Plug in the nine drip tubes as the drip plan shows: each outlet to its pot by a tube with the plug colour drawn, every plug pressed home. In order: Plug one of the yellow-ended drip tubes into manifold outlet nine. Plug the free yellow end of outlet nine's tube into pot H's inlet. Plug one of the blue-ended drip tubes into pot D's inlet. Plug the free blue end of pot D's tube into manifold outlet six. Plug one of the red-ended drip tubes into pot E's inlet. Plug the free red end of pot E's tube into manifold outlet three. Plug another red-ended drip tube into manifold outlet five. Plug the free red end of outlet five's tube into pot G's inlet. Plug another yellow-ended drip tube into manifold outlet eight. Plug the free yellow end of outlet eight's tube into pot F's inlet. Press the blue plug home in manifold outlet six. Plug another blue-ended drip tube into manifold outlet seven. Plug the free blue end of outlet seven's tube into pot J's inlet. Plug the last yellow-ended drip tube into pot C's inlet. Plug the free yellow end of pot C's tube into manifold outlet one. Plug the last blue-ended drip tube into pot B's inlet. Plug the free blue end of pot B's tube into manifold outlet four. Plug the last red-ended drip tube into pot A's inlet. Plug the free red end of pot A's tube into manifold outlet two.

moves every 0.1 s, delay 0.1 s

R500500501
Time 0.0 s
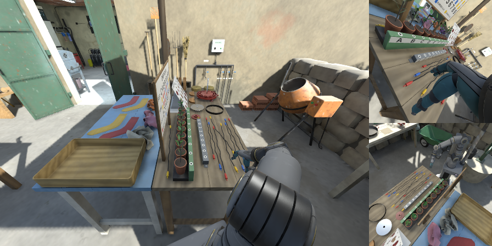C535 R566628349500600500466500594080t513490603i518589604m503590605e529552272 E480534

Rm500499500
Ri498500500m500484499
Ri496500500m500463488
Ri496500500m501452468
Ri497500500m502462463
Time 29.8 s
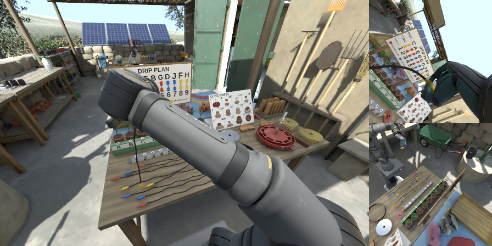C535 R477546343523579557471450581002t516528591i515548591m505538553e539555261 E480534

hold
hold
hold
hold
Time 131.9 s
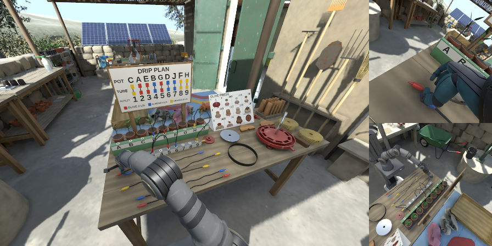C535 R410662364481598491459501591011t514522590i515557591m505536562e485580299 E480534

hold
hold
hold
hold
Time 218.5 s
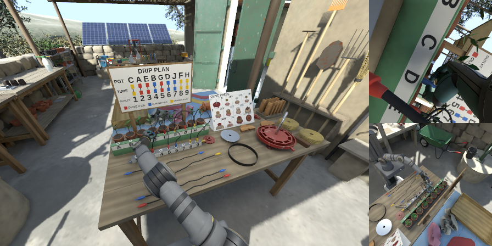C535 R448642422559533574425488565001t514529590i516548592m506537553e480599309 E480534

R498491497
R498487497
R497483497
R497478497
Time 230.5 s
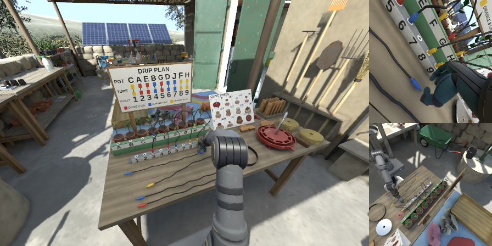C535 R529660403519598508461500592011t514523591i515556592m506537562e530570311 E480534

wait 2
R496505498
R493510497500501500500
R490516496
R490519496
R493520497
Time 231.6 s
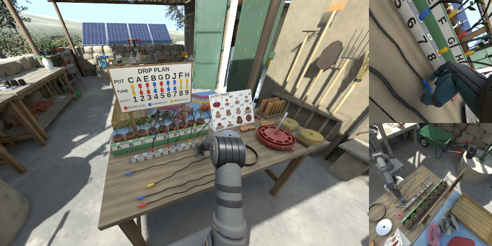C535 R526668402519598508462500593011t514523591i515556592m506537562e530573314 E480534

R501505500
R501502500
hold
hold
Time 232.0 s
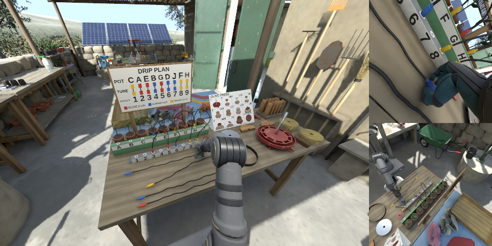C535 R526671402519598508462500593011t514523591i515556591m506537562e531574315 E480534

hold
Rt501503500i500497500
Rt500505500i500495500
R500501500
Rt500503500i500495500
Ri500495500
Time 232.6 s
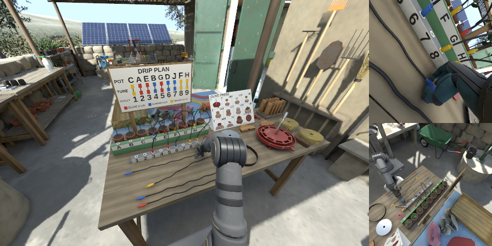C535 R526671402519598508462500593005t514527591i515552591m506537562e531574315 E480534

Rt501501500
Rt500500499i500498499
Rt501507496i501493496m500500498
Rt502513492i503488492m500500497
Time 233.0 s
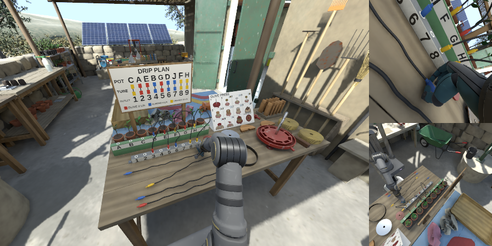C535 R526671402519598508462500593004t514527591i515549591m506537562e531574315 E480534

Rt502514492i503487492
R500499500t502514493i503487493m500500497
R500494500501502501500t501509497i502491497
R500487500503505502500t501506499i501494498m500500497
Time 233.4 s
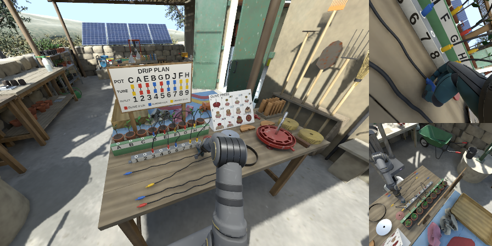C535 R526671402519598508462500593001t515529589i515548590m506537558e531574315 E480534

R500476500505510505500
R499467499508515507500t501506497m500500497
R495465498510520511500
R491466497511523514500
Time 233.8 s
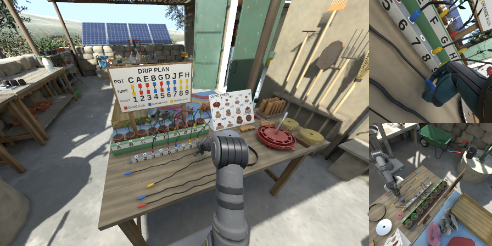C535 R526664402515598512473493596002t515528590i515548591m506537555e530571312 E480534

R487472496512525517500m500500498
R484476495512525519500e508488483
R483479495512524521500e512491485
R484481494512523522500m500501499
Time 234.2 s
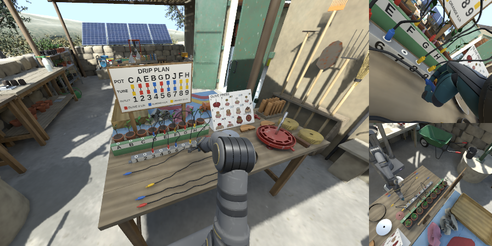C535 R521655401501598522501478598002t515528590i515548591m506537553e529565305 E480534

R483481494512521522500
R483482494513520522500
R482483495513518523500
R482485496513517523500
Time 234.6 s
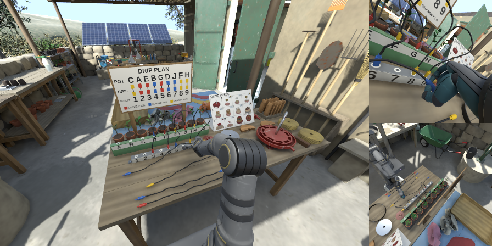C535 R516649399485592536530469590003t515528590i515548591m506538552e533563301 E480534

R481488497513516524500
R480490498513515525500
R479493498513515526500
R477495499513514527500
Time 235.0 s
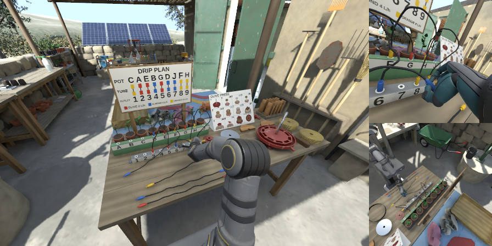C535 R509645399471580552553468579003t515528590i515548591m506538552e534563301 E480534

R476496499513513528500
R476497500513511529500
R477498502513511530500
R478501506514510530500
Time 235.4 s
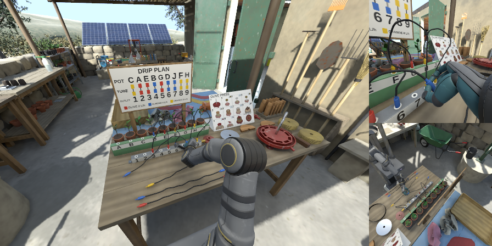C535 R502643399458561567572477566003t515528590i515548591m506538552e535565304 E480534

R482507515513510528500
R488515525513510525500
R494521534512510521500
R498525538510509518500e502550539
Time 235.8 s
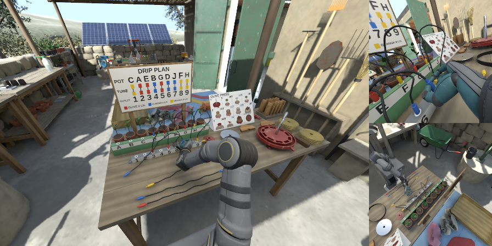C535 R496644404451537579583492555003t515528590i515548591m506538552e537573314 E480534

R500523533508508513500t501508497i502492495
R501519525506506509500t501510496i502490494
R502511515504504505500t501511495i502489493
R501505508i502490494
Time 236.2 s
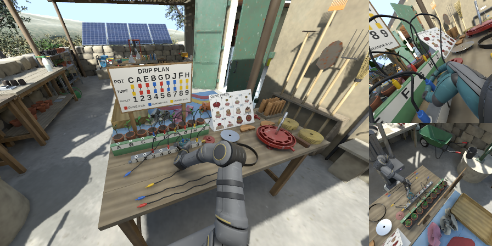C535 R495651414454523586588499548002t514528590i516548591m506538552e537587324 E480534

R501502503t501506498i501494497
hold
Rt502506498
hold
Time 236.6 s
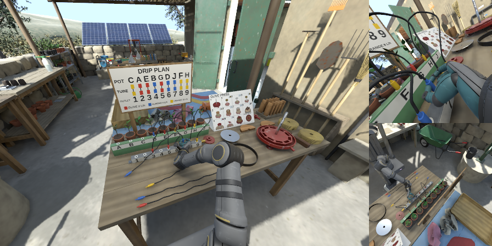C535 R496652416454521586588500547003t514528590i516548591m506538552e536590326 E480534

hold
hold
hold
hold
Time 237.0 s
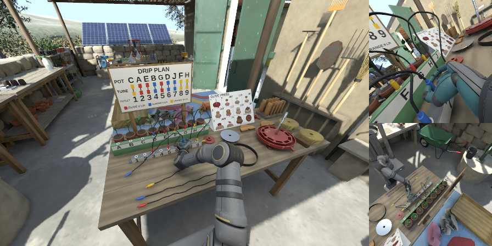C535 R496652416454521586588500547003t514527590i516548591m506538552e536590326 E480534

hold
hold
hold
hold
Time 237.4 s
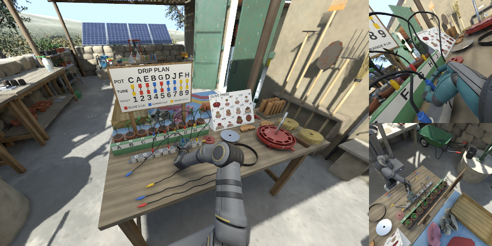C535 R496652416454521586588500547003t514527590i516548591m506538552e536590326 E480534

hold
hold
hold
hold
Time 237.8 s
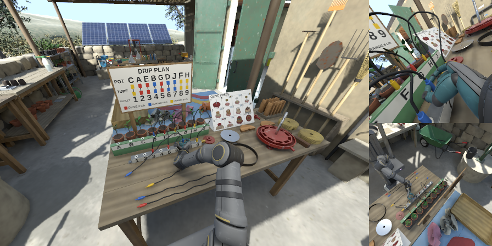C535 R496652416454521586588500547003t514527590i516548591m506538552e536590326 E480534

hold
hold
hold
hold
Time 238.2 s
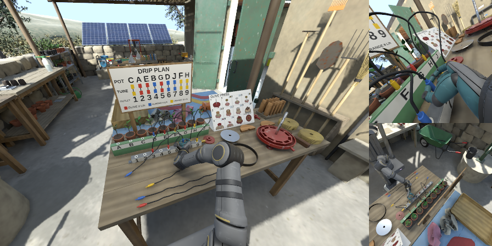C535 R496652416454521586588500547003t514527590i516548591m506538552e536590326 E480534

hold
R500500500500500501500
R501502500499500505500
R501504499498500508500
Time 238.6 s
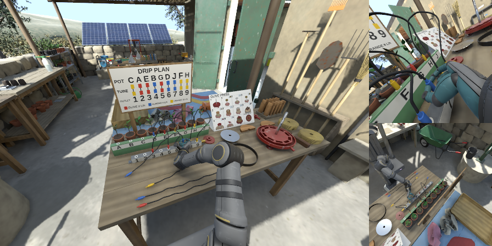C535 R496652416454521586588500547003t514527590i516548591m506538552e536590326 E480534

R501506499498500509500
R501507499
R501508500499500504500
R500508500
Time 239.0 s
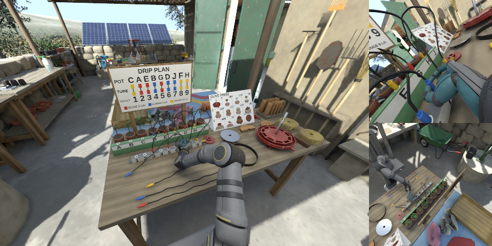C535 R496653415453519586588508547003t514527590i516548591m506538552e537591326 E480534

R500508500
R500507500
R500506500
Rt502508496i501493496
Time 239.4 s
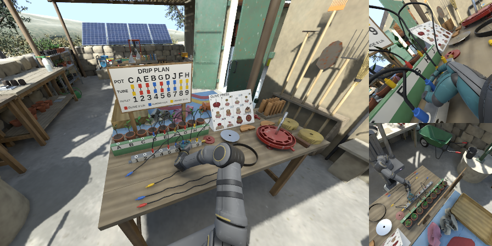C535 R496656415453518586588509547003t515527590i516548591m506538552e538592327 E480534

Rt502510496i501492495
Rt502511495i501490494
Rt502513494i502489493
Rt502514493i502487492
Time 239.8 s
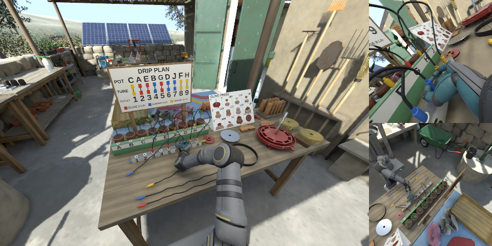C535 R496656415453519586588509547002t515528590i517548591m506538552e537593327 E480534

Rt502515492i501486491
Ri502486491
hold
hold
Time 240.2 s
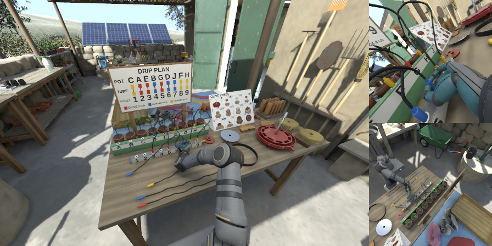C535 R496656415453518586588509546002t515528590i516548591m506538552e537593327 E480534

hold
hold
hold
hold
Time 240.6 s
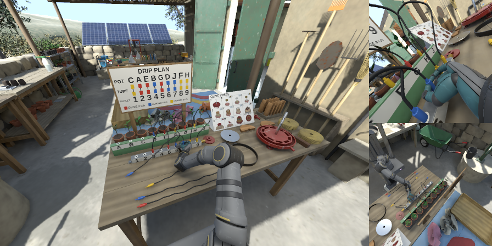C535 R496656415453518586588509546002t515528590i516548591m506538552e537593327 E480534

hold
hold
hold
R500501500
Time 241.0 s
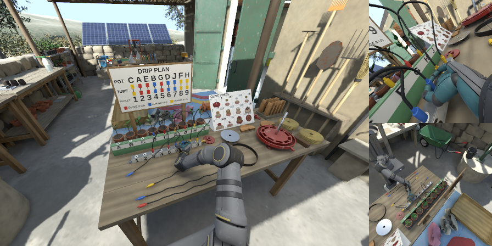C535 R496656415453518586588509546002t515528590i516548591m506538552e537593327 E480534

R500502500
R500504500
R499506500
R499508500
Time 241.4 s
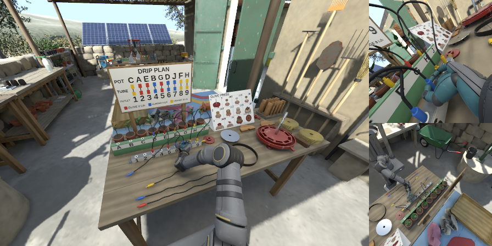C535 R496657416453518586588509546002t515529590i516548591m506538552e537593327 E480534

R499509500
R500510500
R500512500
R500511500
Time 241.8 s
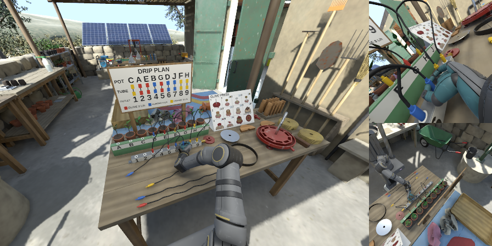C535 R496658416453518586588509546002t516528590i516548591m506538552e537594328 E480534

hold
hold
hold
R500508500t500510495i501490495
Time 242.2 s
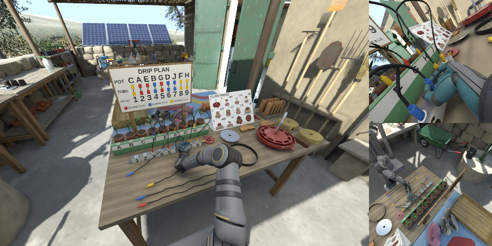C535 R496659416453518586588508547002t517528590i516548591m505538552e537595329 E480534

R500506500t500502499i500497499
R500504500t500499500i500501500
R500503499t500499500
R501502496t499499500i500502500
R503501492500499500500t499498500i500502500
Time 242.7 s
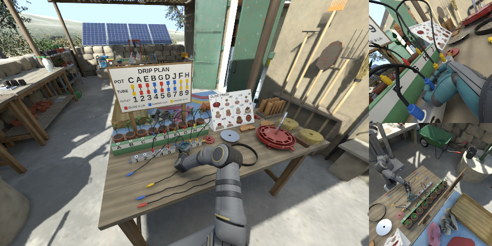C535 R496659416453519586588509547004t517526590i516549591m505538552e537595328 E480534

R504494482499495498500t499495500i500507500m500500502
R504485472498490494500t498495501i499507500m500499506
R498473462497482490500t499498500i499505500
R489464457496475485500t499500500m500500505
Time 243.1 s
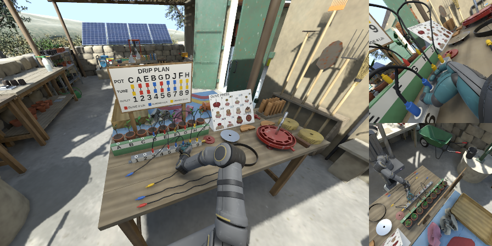C535 R497657411449521584586507550011t516522590i515555591m505538554e539591325 E480534

R476466454494469482500m500500505
R463472454493465481500e500453457
R452481455493464481500
R445486457493463481500
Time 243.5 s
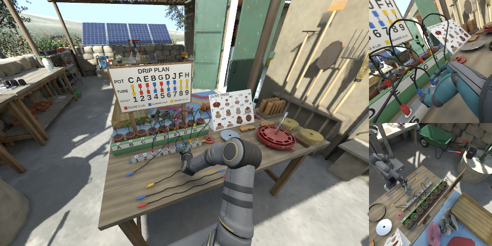C535 R490647397432534565569497573012t515522590i515557591m505537561e541574313 E480534

R441489458494464480500
R439489459495464479500
R438490459496465478500
R437490460498466477500
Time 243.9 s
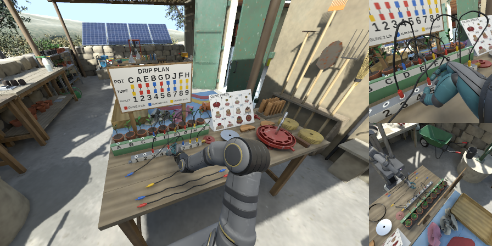C535 R472644383422553534535492593012t515522590i515557591m505537562e537566304 E480534

R436493462498466477500
R433497466499467477500
R429503471498468477500
R425508475499469477500
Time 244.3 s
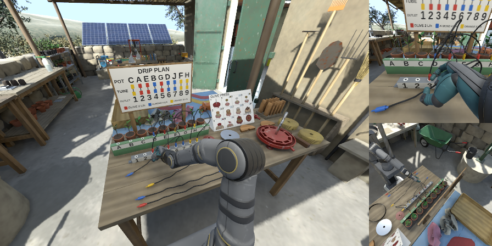C535 R453642370431572505497490600012t515522590i515557591m505537562e530562300 E480534

R422512478499471477500
R421514479501473476500
R421514479503476476500
R423513478506480477500
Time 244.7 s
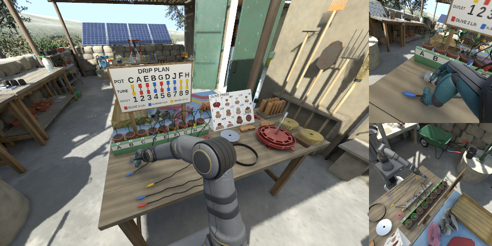C535 R430646362452587485464497593012t515522590i515557591m505537562e514565303 E480534

R430510479508484480500
R438506481509487483500
R453503485508491488500
R467501490507494492500
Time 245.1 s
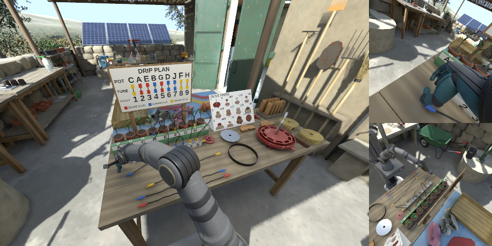C535 R408650356477596483446502584012t515522590i515557591m505537562e494573302 E480534

R481500494
hold
hold
hold
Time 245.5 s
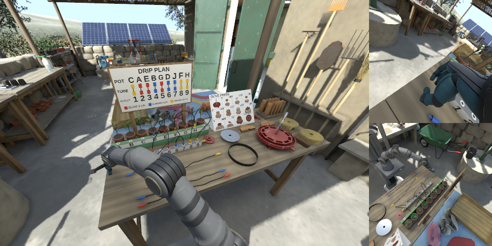C535 R400651354485598488442501581012t515522590i515557591m505537562e487578300 E480534

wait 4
R502499501
hold
hold
R501499501
